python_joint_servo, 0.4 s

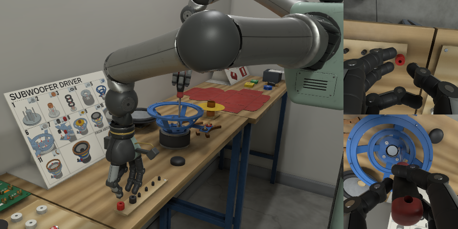R joints 119 11 -106 102 -70 20 67, 500 18 1101, 10 6 -99, -41 91 1, 27, tips 0 -19 144, 23 -3 141, 0 26 146, -23 3 143. L joints 110 75 -126 106 -73 0 29, 431 465 922, -1 0 -100, 1 100 0, 18, tips 0 18 145, 23 -15 147, 0 -17 146, -23 20 108. Torso joints 784. Base. Camera -15 1076 1380, 43 -84 -32, -88 -47 3
right.servo_j([2.079, 0.193, -1.855, 1.777, -1.227, 0.344, 1.178])
right.gripper.move(0.027)
right.move_thumb(0.000, -0.019, 0.144)
right.move_index(0.023, -0.003, 0.141)
right.move_middle(0.000, 0.026, 0.146)
right.move_ring(-0.023, 0.003, 0.143)
left.servo_j([1.912, 1.314, -2.196, 1.850, -1.275, 0.002, 0.498])
left.gripper.move(0.018)
left.move_thumb(0.000, 0.018, 0.145)
left.move_index(0.023, -0.015, 0.147)
left.move_middle(0.000, -0.017, 0.146)
left.move_ring(-0.023, 0.020, 0.108)
torso.move(0.784)
base.move(0.000, 0.000, 0.000)

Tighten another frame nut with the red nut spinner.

right.servo_j([2.149, 0.079, -1.939, 1.728, -1.221, 0.413, 2.110])
right.gripper.move(0.013)
right.move_thumb(0.000, -0.014, 0.143)
right.move_middle(0.000, 0.019, 0.145)
right.move_ring(-0.024, 0.002, 0.142)
left.servo_j([1.912, 1.312, -2.196, 1.850, -1.275, 0.002, 0.499])
left.move_index(0.023, -0.014, 0.147)
left.move_middle(0.000, -0.018, 0.146)
